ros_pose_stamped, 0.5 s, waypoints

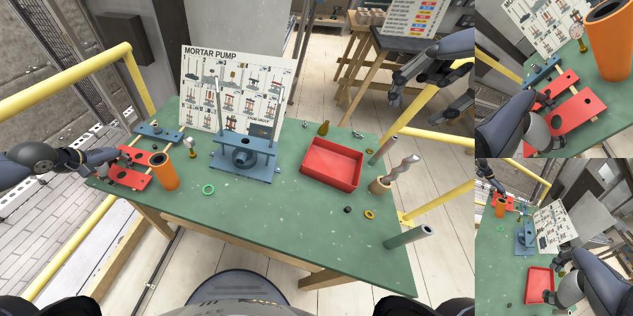R 375 -292 1092, 0 0 -100, 83 56 0, 43, tips 15 18 124, 23 75 126, 6 76 125, -10 40 66, -21 39 60. L 459 379 780, 0 0 -100, -95 31 0, 51, tips 15 -12 125, 24 -78 126, 6 -78 125, -10 -40 63, -21 -39 57. Base. Camera 127 0 1262, 64 0 -77, 0 -100 0
right_pose: {position: {x: 0.3749, y: -0.2920, z: 1.0922}, orientation: {x: -0.471, y: -0.882, z: -0.002, w: 0.000}}
right_gripper: {position: 0.0426}
right_thumb: {thumb_x: 0.0149, thumb_y: 0.0180, thumb_z: 0.1244}
right_index: {index_x: 0.0232, index_y: 0.0753, index_z: 0.1256}
right_middle: {middle_x: 0.0065, middle_y: 0.0759, middle_z: 0.1253}
right_ring: {ring_x: -0.0099, ring_y: 0.0402, ring_z: 0.0658}
right_little: {little_x: -0.0210, little_y: 0.0390, little_z: 0.0599}
left_pose: {position: {x: 0.4593, y: 0.3794, z: 0.7804}, orientation: {x: 0.587, y: -0.810, z: 0.001, w: 0.001}}
left_gripper: {position: 0.0506}
left_thumb: {thumb_x: 0.0151, thumb_y: -0.0123, thumb_z: 0.1245}
left_index: {index_x: 0.0238, index_y: -0.0779, index_z: 0.1255}
left_middle: {middle_x: 0.0063, middle_y: -0.0781, middle_z: 0.1252}
left_ring: {ring_x: -0.0096, ring_y: -0.0402, ring_z: 0.0628}
left_little: {little_x: -0.0208, little_y: -0.0394, little_z: 0.0565}
base: {forward: 0.0000, left: 0.0000, turn_left: 0.000}

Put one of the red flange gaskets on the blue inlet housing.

right_pose: {position: {x: 0.3753, y: -0.2926, z: 1.0918}, orientation: {x: -0.473, y: -0.881, z: -0.002, w: 0.000}}
right_gripper: {position: 0.0422}
right_thumb: {thumb_x: 0.0148, thumb_y: 0.0181, thumb_z: 0.1244}
right_index: {index_x: 0.0230, index_y: 0.0755, index_z: 0.1256}
right_ring: {ring_x: -0.0099, ring_y: 0.0402, ring_z: 0.0656}
right_little: {little_x: -0.0216, little_y: 0.0391, little_z: 0.0593}
left_pose: {position: {x: 0.4615, y: 0.3632, z: 0.8576}, orientation: {x: 0.587, y: -0.810, z: 0.001, w: 0.001}}
left_gripper: {position: 0.0356}
left_thumb: {thumb_x: 0.0170, thumb_y: -0.0369, thumb_z: 0.1204}
left_index: {index_x: 0.0228, index_y: -0.0651, index_z: 0.1233}
left_middle: {middle_x: 0.0055, middle_y: -0.0652, middle_z: 0.1222}
left_ring: {ring_x: -0.0095, ring_y: -0.0411, ring_z: 0.0570}
left_little: {little_x: -0.0211, little_y: -0.0407, little_z: 0.0524}
base: {forward: 0.0006, left: 0.0000, turn_left: 0.000}
